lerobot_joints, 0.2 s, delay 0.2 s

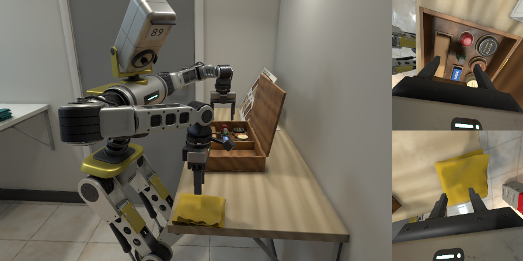R joints 114 60 -112 119 -82 85 46, 380 -252 895, 1 -4 -100, 18 -98 4, 51. L joints 107 78 -94 132 101 -97 -18, 311 291 927, 0 0 -100, 95 31 0, 80. Torso joints 321. Base. Camera 599 -903 1311, -31 89 -34, 95 33 -1
{"right_j1.pos": 113.7, "right_j2.pos": 60.3, "right_j3.pos": -111.9, "right_j4.pos": 119.5, "right_j5.pos": -82.2, "right_j6.pos": 85.0, "right_j7.pos": 46.3, "right_grip.pos": 46, "left_j1.pos": 107.2, "left_j2.pos": 78.4, "left_j3.pos": -94.3, "left_j4.pos": 131.5, "left_j5.pos": 101.1, "left_j6.pos": -97.2, "left_j7.pos": -18.4, "left_grip.pos": 72, "t1.pos": 320.9, "forward.pos": 0.0, "left.pos": 0.0, "turn_left.pos": 0.0}

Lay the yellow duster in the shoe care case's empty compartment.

{"right_j1.pos": 112.8, "right_j2.pos": 53.9, "right_j3.pos": -112.1, "right_j4.pos": 121.7, "right_j5.pos": -82.6, "right_j6.pos": 83.5, "right_j7.pos": 54.5, "right_grip.pos": 46, "left_j1.pos": 107.4, "left_j2.pos": 78.4, "left_j3.pos": -94.1, "left_j4.pos": 131.5, "left_j5.pos": 101.3, "left_j6.pos": -97.4, "left_j7.pos": -18.4, "left_grip.pos": 72, "t1.pos": 319.8, "forward.pos": 0.0, "left.pos": 0.0, "turn_left.pos": 0.0}
